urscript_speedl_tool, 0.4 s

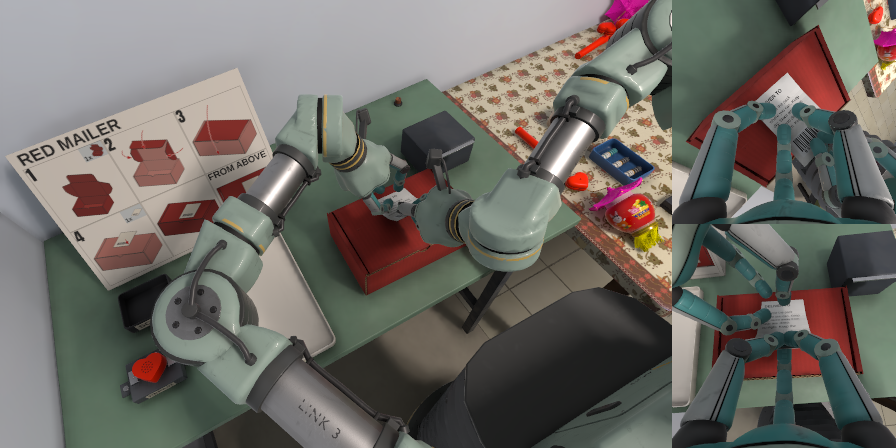R 94 562 390, -30 71 63, 92 38 1, 0, tips 0 -7 146, 7 3 146, -8 5 145. L 51 570 439, 42 89 19, 83 -46 30, 22, tips 0 19 147, 16 -10 146, -16 -9 146. Base. Camera 707, -6 83 55, 100 8 0

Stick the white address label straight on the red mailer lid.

speedl(in_tool([-0.037, 0.024, 0.018, 0.00, 0.00, 0.00]), a=5) # right
rq_move(255) # right
set_thumb([0.000, 0.000, 0.000]) # right
set_index([0.000, 0.000, 0.000]) # right
set_middle([0.000, 0.000, 0.000]) # right
speedl(in_tool([-0.001, 0.000, 0.055, 0.00, 0.00, 0.00]), a=5) # left
rq_move(215) # left
set_thumb([0.000, 0.000, 0.000]) # left
set_index([0.000, 0.000, 0.000]) # left
set_middle([0.000, 0.000, 0.000]) # left
set_base([0.000, 0.000, 0.000])
